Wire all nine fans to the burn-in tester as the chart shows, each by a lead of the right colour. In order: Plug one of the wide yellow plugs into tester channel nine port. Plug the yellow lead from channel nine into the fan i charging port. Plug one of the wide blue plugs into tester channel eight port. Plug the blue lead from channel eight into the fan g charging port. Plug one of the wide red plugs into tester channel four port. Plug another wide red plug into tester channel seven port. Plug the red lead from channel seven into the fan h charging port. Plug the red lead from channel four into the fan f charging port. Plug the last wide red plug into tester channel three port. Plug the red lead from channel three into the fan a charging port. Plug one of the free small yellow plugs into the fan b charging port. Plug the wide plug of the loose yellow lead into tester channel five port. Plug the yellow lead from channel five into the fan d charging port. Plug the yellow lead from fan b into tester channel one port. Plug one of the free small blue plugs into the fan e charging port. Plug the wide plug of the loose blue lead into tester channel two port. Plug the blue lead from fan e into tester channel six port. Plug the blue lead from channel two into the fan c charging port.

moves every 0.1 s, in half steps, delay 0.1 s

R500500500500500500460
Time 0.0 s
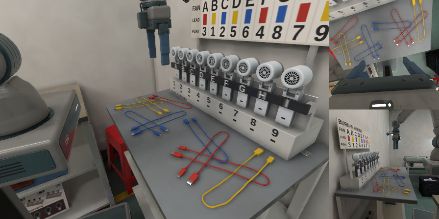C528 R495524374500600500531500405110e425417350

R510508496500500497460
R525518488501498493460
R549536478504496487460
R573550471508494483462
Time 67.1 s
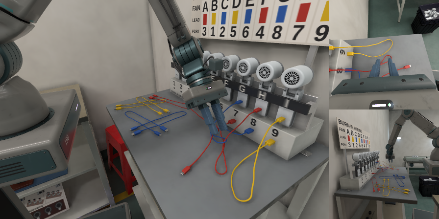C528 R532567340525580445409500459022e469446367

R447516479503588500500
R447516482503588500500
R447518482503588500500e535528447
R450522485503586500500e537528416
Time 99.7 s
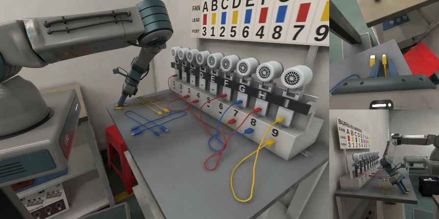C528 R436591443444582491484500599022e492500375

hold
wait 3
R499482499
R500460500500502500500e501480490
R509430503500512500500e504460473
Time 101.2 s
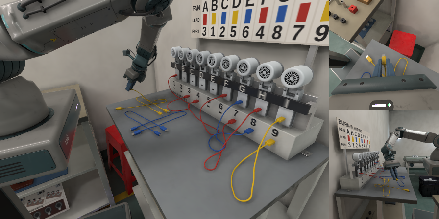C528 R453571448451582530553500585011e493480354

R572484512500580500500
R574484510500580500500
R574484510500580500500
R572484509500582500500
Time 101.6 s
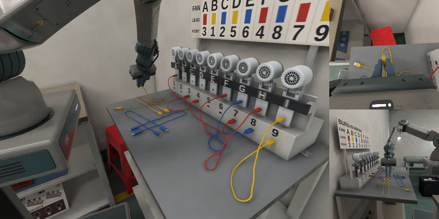C528 R468568450474582551590501544011e486463353

R574484508499582499500
R576484505499582499500
R576482505499580499500
R576484502499580499500
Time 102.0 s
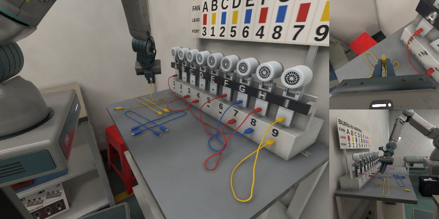C528 R483565452506582557599501488011e469446367

R576484499499582499500
R575484498499582499500
R572486498499580499500
R565494499499570499500
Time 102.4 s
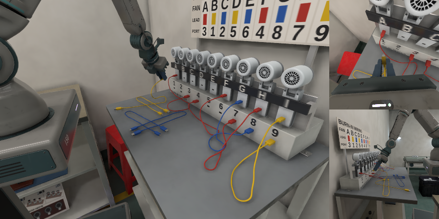C528 R498562452535582545578501437011e449439386

R557504502499556499500
R547516509499534499500
R538524515
R528522514
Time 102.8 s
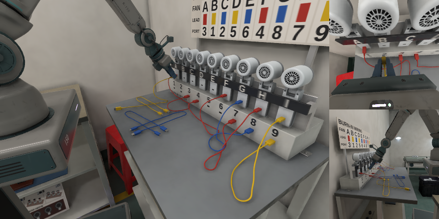C528 R510561453550582528548501412011e434445404

R520512508
hold
hold
hold
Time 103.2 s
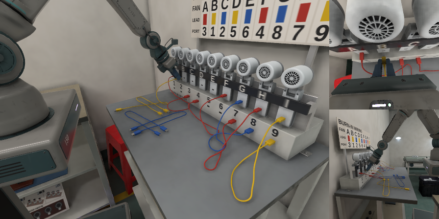C528 R515564455551582528547501412011e436449407

R500500500
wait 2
R501500501
R506500503
R514502505
R520506508
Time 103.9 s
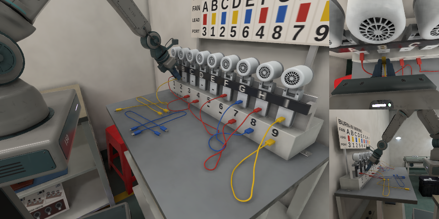C528 R515564455551582528547500412011e436449407

R521504510
R521498512
R517496508
hold
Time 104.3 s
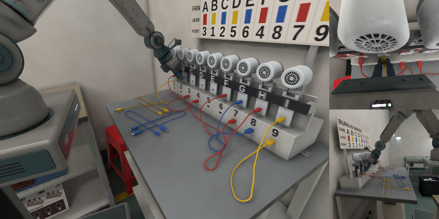C528 R518565456549583527547500412011e438452408

hold
hold
R503496503
R497496500
hold
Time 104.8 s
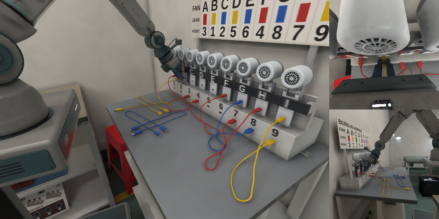C528 R518565457549583527547500412011e439452408

R497496500
hold
hold
R503498500
R509500503
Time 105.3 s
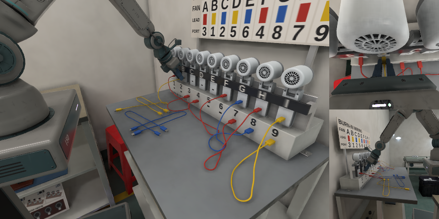C528 R518565456550582527547500412011e438451408

R514500505
R520500511
R520500511
hold
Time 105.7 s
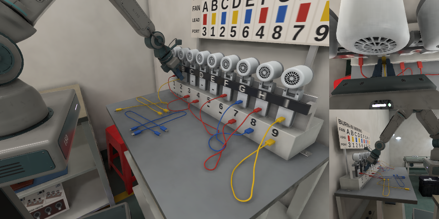C528 R519565457550583527547500412011e439452408

hold
R506500503
R499500499
R496500499
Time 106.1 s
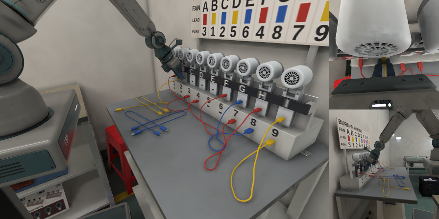C528 R519565457550582527547500412011e439452408

hold
hold
R499500499499500501511
hold
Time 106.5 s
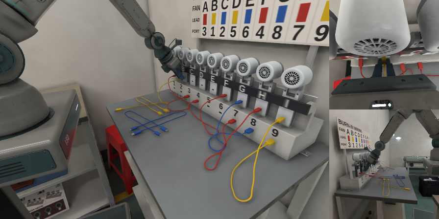C528 R519565457551582528547500412014e439452408

hold
R499500499
R497498497
R487488493
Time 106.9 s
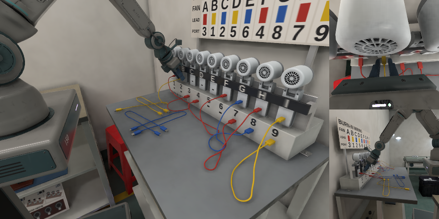C528 R519565457550582527547500412022e439452408

R474476486
R450470471500504500500
R433472457500510500500
R427492443500532500500
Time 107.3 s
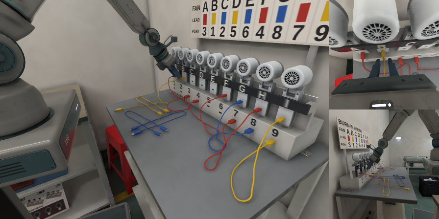C528 R512560453551582526546500411022e434447406

R437514433499554501504
R450528431497570500500e340578593
R462530433499576499500e337616598
R471528438499580499500e357642590
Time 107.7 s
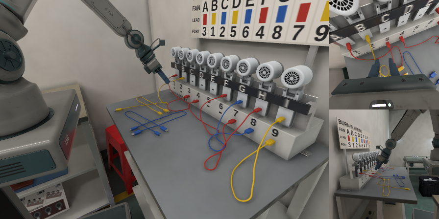C528 R500563440556583506511500401026e411450415

R479528444499580499500
R488530449497582497500
R494532452497580497500
R499538458499576499500
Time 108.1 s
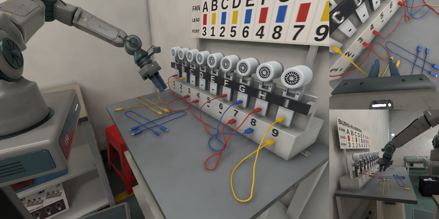C528 R496569429552582476457500410026e389477429

R504542465500568500500
R502546475500550500500
R501544484500530500500
R498536493500512500500
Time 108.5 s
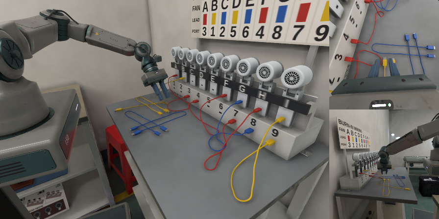C528 R496577423537582457424500435026e393496434

R501522499500504500500
R500510500
hold
hold
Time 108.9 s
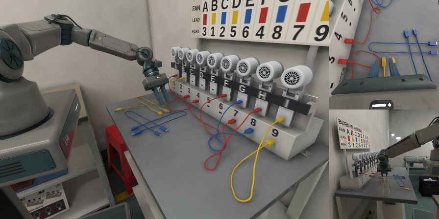C528 R496582422536582455422500438026e395500435

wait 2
R489498514500502500500e489512500
R479500530
R475510534500504500500
R482522524500504500500
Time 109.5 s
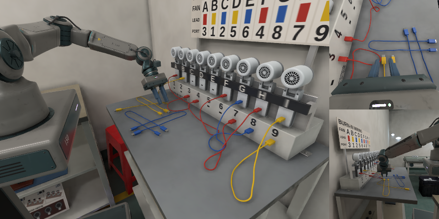C528 R494582425535582455421500438026e393501435

R499538501
R514546483
R524538470
R522524471
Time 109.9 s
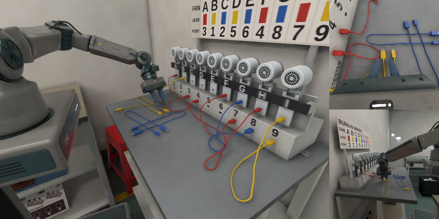C528 R493588426535582454420500440026e394506435

R512510481
R504506493
hold
hold
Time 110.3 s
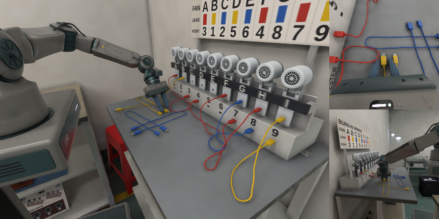C528 R496591423535582455420500439026e397506436

R501504496500502500474
hold
hold
hold
hold
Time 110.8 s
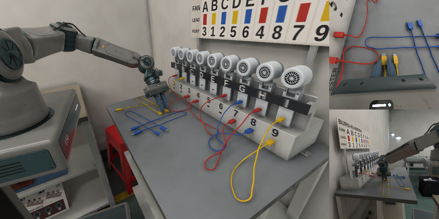C528 R496591423535582455420501440015e397506436

hold
R500484497
R501460496499498501500
R511430491500486500500e487452496
R524420484500470500500e490436493
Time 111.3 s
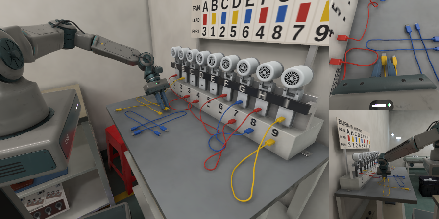C528 R497586422535582455421500439015e397504436

R543436473500450500500
R558464464501432501500
R560486461501428501500
R555492464501432501500
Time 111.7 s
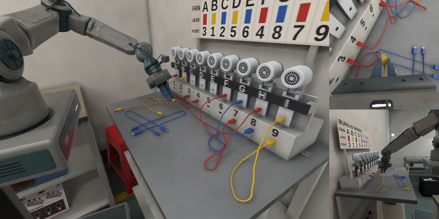C528 R506575417549582471449500414015e398487433

R548496468500438500500
R541494473500444500500
R538490478500450500500
R538488481501452499500e638420369
